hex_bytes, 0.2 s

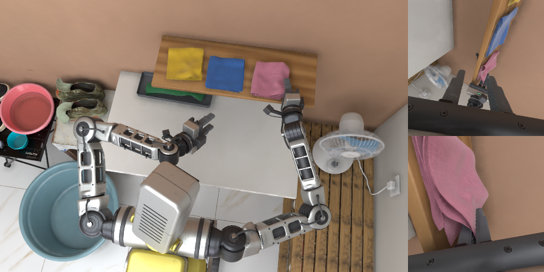R 275 1176 615, -1 23 97, -2 -97 23, 3. L -2 1155 457, 61 42 67, 10 -88 46, 39. Base. Camera 2320, -2 94 33, 100 2 0

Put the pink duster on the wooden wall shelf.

7E37FF7FC800800800F5C800800800800800800A56800800800
